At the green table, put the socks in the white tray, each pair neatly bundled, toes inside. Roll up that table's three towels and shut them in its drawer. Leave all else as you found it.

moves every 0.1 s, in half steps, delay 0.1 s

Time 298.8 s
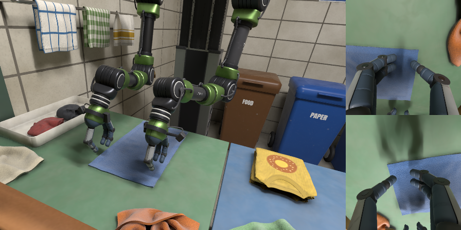C525 R442602391500600500541500591028t500477645i512522646m488522647e467560490 L492602372500600501462501408029t500523645i512478646m488478646e556559452

R492508480 L493508481
hold
hold
hold
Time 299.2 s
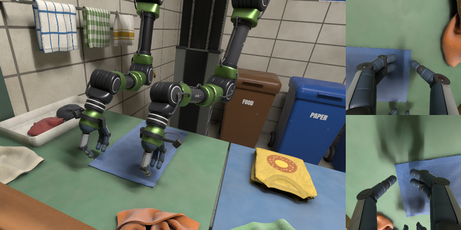C525 R441603388500600500540500592028t500477645i512522646m488522647e466559488 L491603370500600500461500408029t500523645i512478646m488478646e555558450

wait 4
R502498504
hold
hold
R501498502
hold
hold
R501510502 L502510504
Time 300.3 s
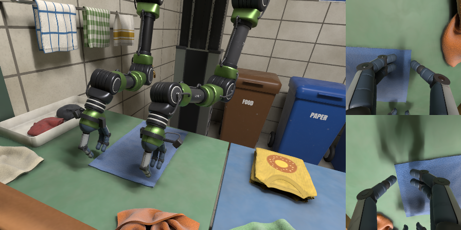C525 R441603388500600500540500592028t500477645i512522646m488522647e466559488 L491603370500600500461500408029t500523645i512478646m488478646e555558450

R502522504 L502522504
R502538504 L502538504
R503546505 L502544504
R503546505 L502546504
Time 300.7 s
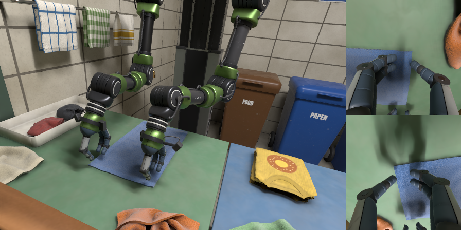C525 R441608388500600500540500592028t500477645i512522646m488522647e466560489 L491608370500600500461500408029t500523645i512478646m488478646e555559451

R503540505 L500540504
R502526504 L500526504
hold
hold
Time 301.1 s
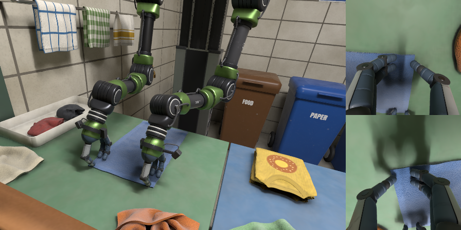C525 R442613389500600500540500592028t500477645i512522646m488522646e466560490 L491613370500600500461500408028t500523645i512478646m488478646e556559451

L501502502t500496499i500503500m500503500
Lt500492498i500506499m500506499
Rt500501500 Lt500490497i500507498m500507498
Rt500505500i500496500m500496500 Lt500492497i500507498m500507498
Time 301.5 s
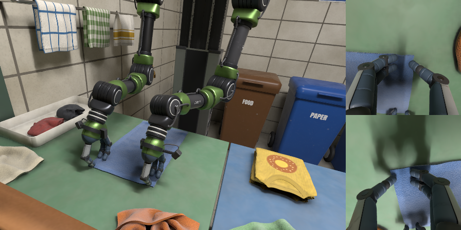C525 R442613389500600500540500592028t500477645i512522646m488522646e466560490 L491613371500600500461500408017t500517643i512482645m488483645e556559451

Lt500494499i500506499m500506499
Ri500496500m500496500 Lt500496499
Rt500504500i500496500m500496500 Lt500497500i500503500m500504500
Rt500504500i500496500m500496500 Lt500497500i500503500m500504500
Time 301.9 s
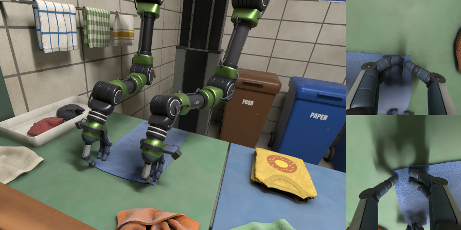C525 R442613389500600500540500592019t500482645i512518646m488518646e466560490 L491613370500600500461500408006t500511642i512488644m488488644e556559451

Rt500504500i500496500m500496500 Lt500497500i500503500
Rt500504500i500496500m500496500 Lt500496499m500503499
Rt500504500i500496500m500496500 Li500503499m500503499
Rt500504500i500496500m500496500 Lt500497499i500504499m500504499
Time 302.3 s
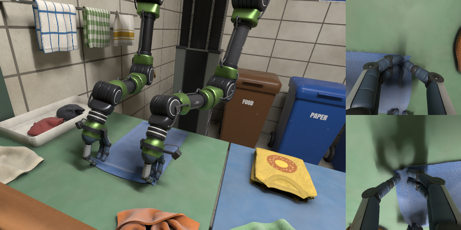C525 R442613389500600500540500592010t500486645i512514646m488513646e466560490 L491613370500600500461500408001t500508642i512490644m488491644e556559451

Rt500504500i500496500m500496500
Rt500504500i500496500m500496500 Lt500497499
Rt500504500i500496500m500496500
Rt500504500i500496500m500496500 Lt500496499
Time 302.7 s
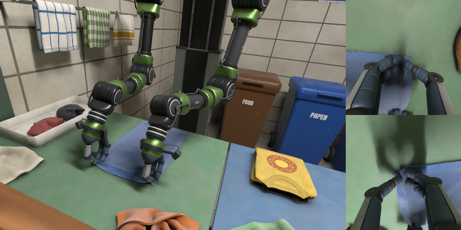C525 R442613389500600500540500592002t500491646i512510647m488509647e466560490 L491613370500600500461500408000t500508642i512491644m488491644e556559451

Rt500505500i500495500m500495500
Rt500506500i500495500m500495500 Lm500503499
Rt500501499i500494499m500494499 Li500503499
Rt500503499i500497499m500497499 Lm500504499
Rt500508496i500493497m500494497
Rt500513495i500491496m500491496 Lt500496499
Rt500515493i500489495m500489495
hold
Li500504499
Lt500495498
hold
Lm500505498
Li500504499
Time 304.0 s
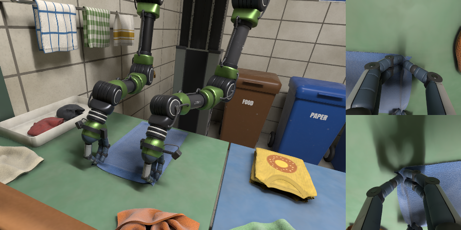C525 R442613389500600500540500592000t500491646i512509647m488508647e466560490 L491613370500600500461500408000t500508643i512491645m488492645e556559451

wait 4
R501496502 L501494502
R501486502498500501500 L501484502498498501500
R500466500496502502500 L502464499495498503500
R500440500492504502500 L504440498492496502500
R502412499488504504500 L504412495488496504500
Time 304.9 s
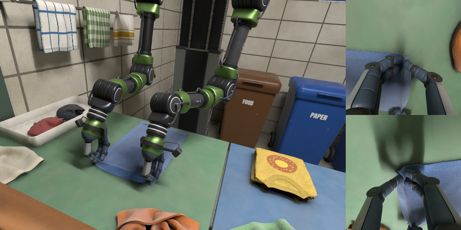C525 R441609388499600498541502591000t500492646i512508647m488508647e466560490 L491609370499600498462498407000t500508643i512492645m488492645e556559452

R503390496488504506500 L505390493487494505500
R504374491486504507500 L507374487487494505500
R505368484486504507500 L506368481487494505500
R507366478488504506500 L508366476487494505500
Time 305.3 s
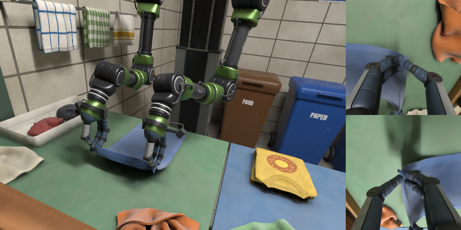C525 R442590387496599490543511590000t500492646i512508647m488508647e467560490 L492590368496599490465490407000t500508643i512492645m488492645e556559452

R508364476488504506500 L508366471487494505500
R509364473488502506500 L508364471487492505500i500504499
R508364476488502506500 L507364474485492506500
R507364478486502507500 L506364477485494506500
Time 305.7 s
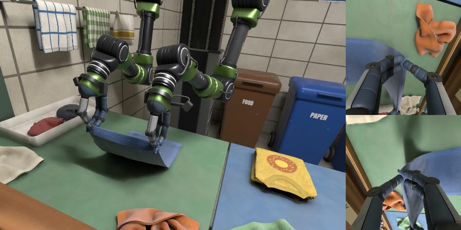C525 R443569382492598483544518588000t500491646i512508647m488508647e467558483 L493569363494598482469482407000t500508643i512492645m488492645e552557447

R506362481486504507500 L505364479484494504500
R504362482486504507500 L506364481484494504500
R504364482486504507500 L504364482484494504500
R505366484486504507500 L505364484484494504500
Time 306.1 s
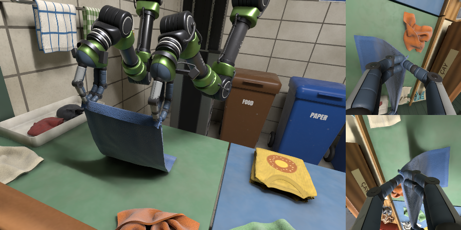C525 R443546379487596476544527585000t500492646i512508647m488508647e466554472 L493547359492596474473472408000t500508643i512492645m488492645e546553440

R503370485486504507500 L503368485484496504500
R503384489488502506500 L503384487487496505500
R503402492489502506500 L502404490488496504500
R502432495491502505500 L502432495492498502500
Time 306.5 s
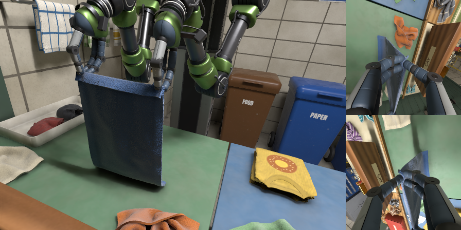C525 R444527376483594469545535582000t500492646i512508647m488508647e466548462 L493527356491594466476465410000t500508643i512492645m488492645e540548433

R501456497 L501456497
L502476499
R501488502 L503488501498500501500
hold
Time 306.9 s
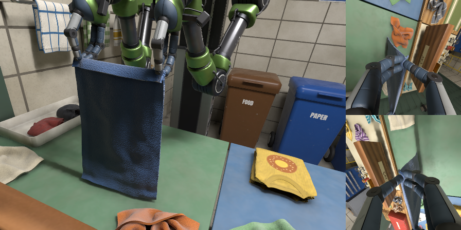C525 R444522375482593467545537581000t500492646i512508647m488508647e466546459 L493522356490593464476463410000t500508643i512492645m488492645e537546431

hold
hold
hold
hold
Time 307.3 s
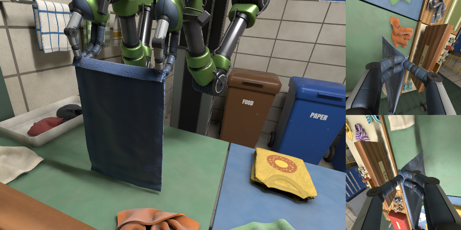C525 R444522375482593467545537581000t500492646i512508647m488508647e466546459 L493522356490593464476462410000t500508643i512492645m488492645e538546431

R501500506 L503500505
R503502510 L503502510
R508508520502500499500 L509508522502500499500
R513516534504500498500 L514516536504500498500
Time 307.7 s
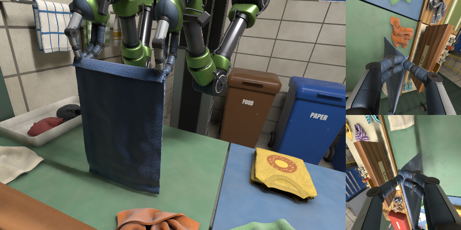C525 R444522376482593467545537581000t500492646i512508647m488508647e467547460 L494522357490593464476463410000t500508643i512492645m488492645e538546432

R520528553505500497500 L522528552505500497500
R527540569507500496500 L528538567508500498500
R533552582509498495500 L533554582510500497500
R538564591511498494500 L536566592512502496500
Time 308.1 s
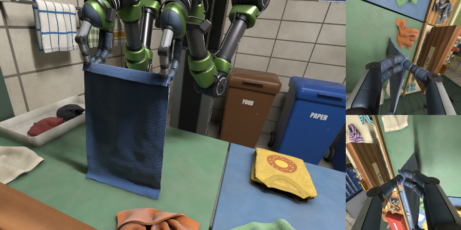C525 R448528386484594470545534583000t500492646i512508647m488508647e468551467 L498528366491594467476466409000t500508643i512492645m488492645e542551438

R539576597512496494500 L539576597513504495500
R539584597514494493500 L539582597514506497500
R537588598514494493500 L539586597516506496500
R538590595514492493500 L540590594516506496500
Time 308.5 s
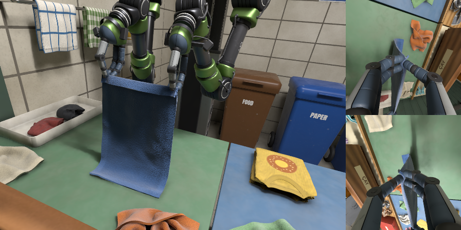C525 R454541401488597477544526586000t500492646i512508647m488508647e470558484 L504541382492596474473473408000t500508643i512492645m488492645e553558451

R537590593514494493500 L537592593515506494500
R536592592513492495500 L538592591515508494500
R536594592513492495500t500514494 L537594589513508495500
R535596590512492494500 L537596589513508495500
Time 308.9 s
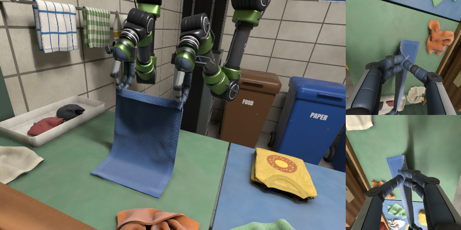C525 R460556416492598483541518589000t500492646i512508647m488508647e471562505 L510556396494598483468482407000t500508643i512492645m488492645e567562465

R534598588512492494500 L534598588513508495500
R533598586512494494500 L534598588513506495500
R533600586513494495500 L535600585513506495500
R532600585513496495500 L535600585513504495500
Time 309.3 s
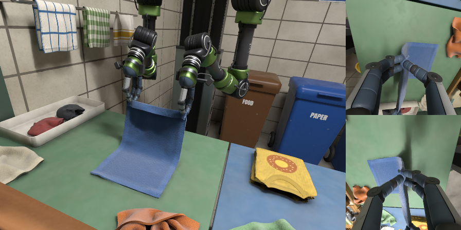C525 R466572430496599490538511592000t500492646i512508647m488508647e470561527 L515572411497599490464489407000t500508643i512492645m488492645e583562478

R532602585513498495500 L534602584513504495500
R532600585512498494500 L534600584513502495500
R532600585514500493500 L533602582513500495500
R533598582512500494500 L532598580513500495500
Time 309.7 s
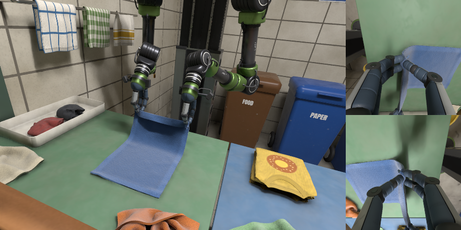C525 R471589444499600497537503593000t500492646i512508647m488508647e466557544 L520589424499600497463497407000t500508643i512492645m488492645e598558486

R530594575513500495500 L531592574513500495500
R525584566512500496500 L528584567512500496500
R521568554509500495500 L523568553510500497500
R515552542507500496500 L517554541508500498500i500504498
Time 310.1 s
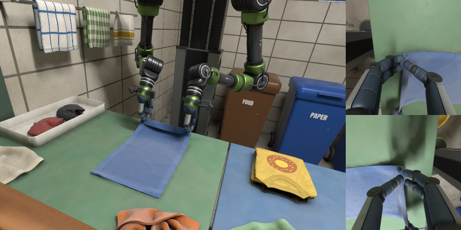C525 R476603455501600504537496593000t500492646i512509647m488508647e460552552 L525603435502600504463504407000t500508643i512492645m488492645e608554488

R510534528 L512534528
R506522517504500498500 L506522517504500498500
L505510509
hold
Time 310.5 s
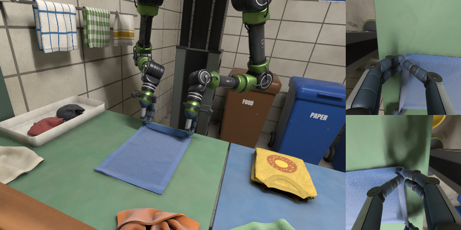C525 R477608459502600506537493593000t500493646i512509647m488508647e458551554 L527608439503600506463506407000t500508643i512492645m488492645e610553487

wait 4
L499500498
R500500500
hold
hold
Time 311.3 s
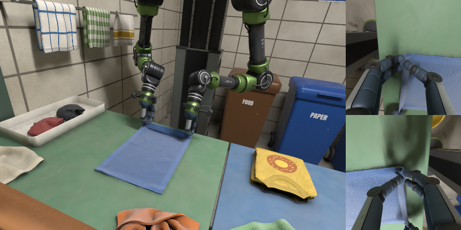C525 R477608459503600506537493593000t500493646i512509647m488508647e458551554 L527608439503600506463507407000t500508643i512492645m488492645e610553487

R499500498504500498500 L500500500504500498500
R499502498510500497500 L499502498510500497500
R497506495520500492500 L498506496520500492500
R496508493530500489500 L498508492532500488500
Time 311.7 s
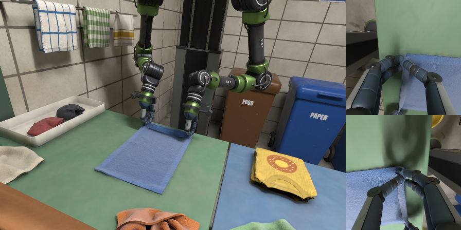C525 R477608459504599511537488592000t500493646i512509647m488508647e461552552 L527608439504599511463512408000t500508643i512492645m488492645e608554488

R494510489539500484500 L496508488539500484500
R494508485544500482500 L494508485544500482500
R494508483548500480500 L494508483546500481500t500495498
R494506483548500480500 L494506483549500481500
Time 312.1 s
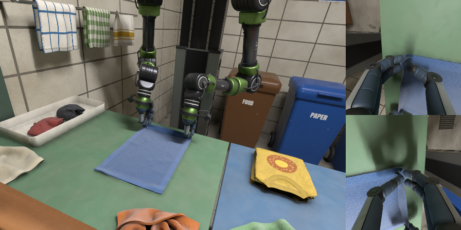C525 R476610457513593533535464587000t500493646i512509648m488508647e469558539 L526610437514593533466536413000t500507643i512492645m488491645e593559486

R493504481549500481500 L493506481549500481500
R492504480547498482500 L492504480547500482500m500506498
R491504478547498482500 L492504480545500483500
R492504480543500482500 L492502480543500482500
